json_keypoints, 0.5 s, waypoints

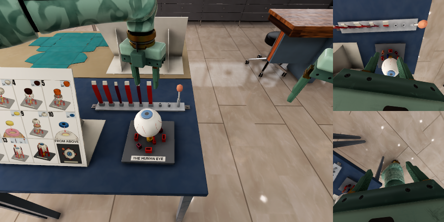R 455 -352 220, 1 -1 -100, -56 -83 0, 93. L 568 75 192, -2 1 -100, -25 -97 0, 50. Base. Camera 180 2 489, 67 2 -74, 3 -100 0
{"right": {"points": [453.5, -351.5, 340.1, 486.5, -305.6, 220.1, 422.8, -399.0, 220.1]}, "left": {"points": [570.7, 74.1, 312.4, 559.6, 41.5, 192.3, 577.3, 108.9, 192.6]}, "base": [0.0, 0.0, 0.000]}

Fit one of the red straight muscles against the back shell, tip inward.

{"right": {"points": [453.2, -351.8, 340.4, 486.3, -305.8, 220.4, 422.5, -399.2, 220.3]}, "left": {"points": [644.3, 80.4, 292.4, 642.8, 47.2, 172.0, 643.9, 116.9, 172.9]}, "base": [-0.1, 0.4, 0.000]}
